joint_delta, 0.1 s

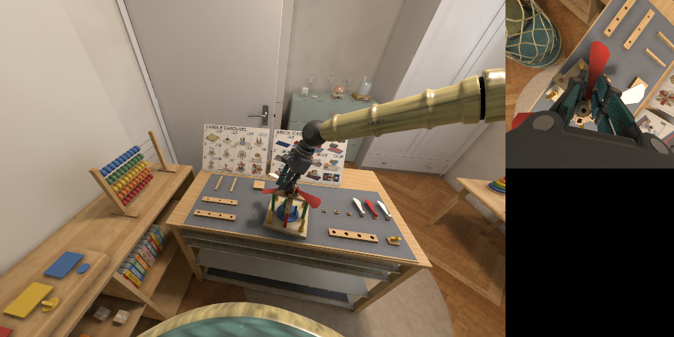R joints 129 23 49 108 143 50 113, 646 43 236, -16 32 -93, 88 47 1, 17. Torso joints 588. Base. Camera 133 24 700, 76 22 -61, 28 -96 0

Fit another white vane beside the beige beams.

R502500501500501502500509 B500500500
